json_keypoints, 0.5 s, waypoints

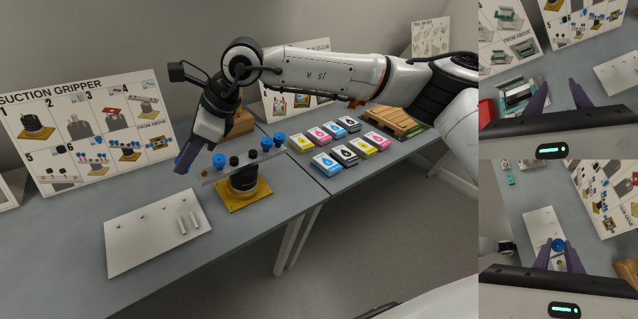R 513 -20 187, 18 50 -85, 94 -34 0, 32. L 456 407 212, 54 -5 -84, -10 -100 0, 55. Base. Camera 148 -28 520, 68 -24 -69, -34 -94 0
{"right": {"points": [491.0, -79.2, 289.4, 488.3, -11.1, 187.3, 537.1, -28.5, 187.6]}, "left": {"points": [391.0, 413.6, 312.1, 452.5, 369.9, 211.6, 459.9, 444.4, 211.6]}, "base": [0.0, 0.0, 0.000]}

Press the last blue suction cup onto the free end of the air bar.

{"right": {"points": [488.1, -123.4, 285.3, 493.2, -58.0, 183.0, 528.6, -71.5, 183.2]}, "left": {"points": [390.9, 413.3, 312.2, 452.5, 369.9, 211.6, 459.7, 444.3, 211.7]}, "base": [0.1, 0.1, 0.000]}
